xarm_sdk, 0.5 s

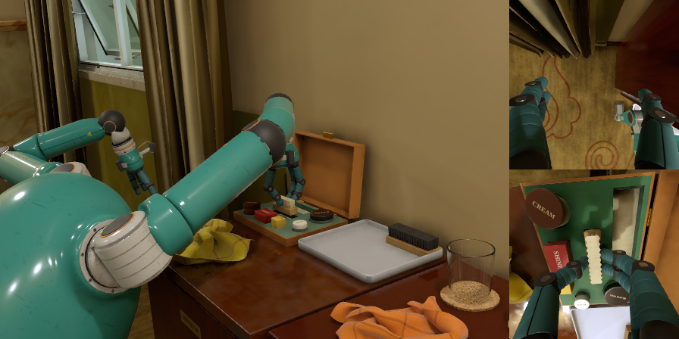R 593 63 62, 0 0 -100, 100 0 0, 13, tips 0 -15 145, 12 15 146, -12 16 146. L 358 421 42, 33 0 -94, 1 -100 0, 126, tips 0 75 145, 12 -74 147, -12 -74 147. Base. Camera -139 -1131 520, 46 85 -26, 87 -50 -7
right.set_servo_cartesian([593.5, 63.1, 61.7, 179.8, -0.2, 90.2])
right.set_gripper_position(89)
right.move_thumb(0.0, -14.6, 145.0)
right.move_index(11.5, 15.4, 146.5)
right.move_middle(-11.5, 16.1, 145.6)
left.set_servo_cartesian([358.4, 421.4, 41.6, 180.0, -19.6, 0.6])
left.set_gripper_position(850)
left.move_thumb(0.0, 75.1, 145.4)
left.move_index(11.5, -74.1, 146.5)
left.move_middle(-11.5, -74.1, 146.5)
base.move(0.0, 0.0, 0.0)

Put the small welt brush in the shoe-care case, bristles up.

right.set_servo_cartesian([592.8, 61.3, 53.3, 179.8, -0.2, 89.2])
right.set_gripper_position(0)
right.move_thumb(0.0, -4.9, 141.0)
right.move_index(11.5, 6.9, 143.7)
right.move_middle(-11.5, 8.2, 142.5)
